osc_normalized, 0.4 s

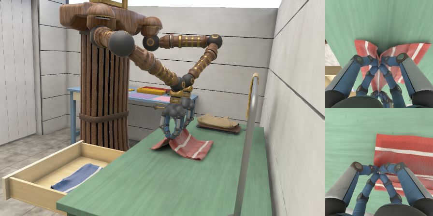R 550 -160 895, 4 -16 -99, 52 85 -12, 12, tips 0 -16 175, 16 0 175, -1 15 174, -11 1 173. L 495 58 895, 5 -17 -98, 51 85 -12, 15, tips 0 19 175, 14 -2 173, 0 -15 175, -12 2 173. Base. Camera 1221 -1297 1343, -53 82 -22, 83 56 7

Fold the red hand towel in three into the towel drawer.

[0.014, 0.004, 0.229, 0.000, 0.000, 0.000, 1.00, 0.000, 0.008, -0.003, -0.007, 0.001, 0.001, 0.000, -0.007, -0.001, 0.007, 0.000, -0.004, 0.013, 0.007, 0.229, 0.000, 0.000, 0.000, 1.00, 0.000, 0.000, 0.000, 0.000, 0.000, 0.000, 0.000, 0.000, 0.000, 0.000, 0.000, 0.000, 0.000, 0.000, 0.000]
